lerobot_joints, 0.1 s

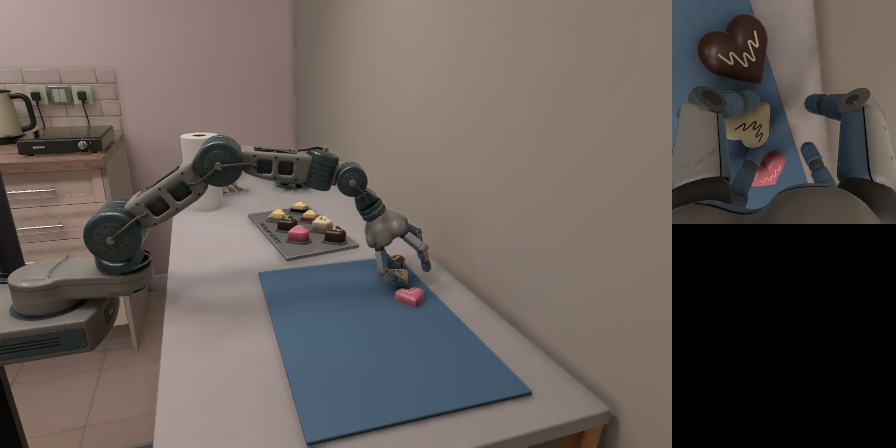R joints 10 -3 49 57 9 39 49, 865 -152 47, 54 -19 -82, 31 -86 41, 78, tips 0 -52 157, 46 0 157, 0 46 157, -50 0 157. Torso joints 577. Base. Camera 394 -1010 517, 29 89 -35, 95 -30 1
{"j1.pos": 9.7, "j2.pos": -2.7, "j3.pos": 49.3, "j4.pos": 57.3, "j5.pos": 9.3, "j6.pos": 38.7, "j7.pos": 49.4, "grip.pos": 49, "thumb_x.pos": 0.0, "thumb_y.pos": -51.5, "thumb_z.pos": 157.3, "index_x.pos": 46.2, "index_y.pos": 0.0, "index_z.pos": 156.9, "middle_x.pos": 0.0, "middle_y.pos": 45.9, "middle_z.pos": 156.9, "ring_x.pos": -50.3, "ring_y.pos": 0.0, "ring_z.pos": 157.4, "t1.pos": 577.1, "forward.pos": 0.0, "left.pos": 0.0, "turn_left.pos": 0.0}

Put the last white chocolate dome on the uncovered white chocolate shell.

{"j1.pos": 9.6, "j2.pos": -2.7, "j3.pos": 48.9, "j4.pos": 57.0, "j5.pos": 9.4, "j6.pos": 39.3, "j7.pos": 49.2, "grip.pos": 39, "thumb_x.pos": 0.0, "thumb_y.pos": -47.6, "thumb_z.pos": 157.3, "index_x.pos": 44.1, "index_y.pos": 0.0, "index_z.pos": 156.9, "middle_x.pos": 0.0, "middle_y.pos": 43.9, "middle_z.pos": 156.9, "ring_x.pos": -43.3, "ring_y.pos": 0.0, "ring_z.pos": 156.4, "t1.pos": 577.1, "forward.pos": 0.0, "left.pos": 0.0, "turn_left.pos": 0.0}
